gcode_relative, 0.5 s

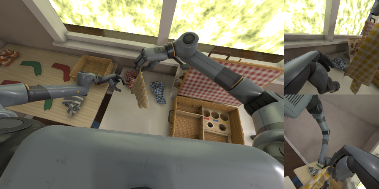R 437 48 1214, -14 55 -82, -20 80 57, 0, tips 16 43 121, 24 57 124, 6 55 123, -14 43 57. L 465 179 999, -27 -67 -69, -93 37 1, 41, tips 17 -17 124, 26 -76 125, 6 -75 125, -13 -41 66. Base. Head 6 63. Camera 113 6 1600, 45 5 -89, 10 -99 0

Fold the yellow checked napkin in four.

T2 G91 G1 X-4.1 Y-34.8 Z-24.6 A0.0 B0.0 C0.0 S27.7
T2 M100 (thumb) 0.1 -10.0 -1.7
T2 M100 (index) 0.5 5.3 -1.5
T2 M100 (middle) 0.0 4.9 -1.5
T2 M100 (ring) 0.0 0.0 -2.1
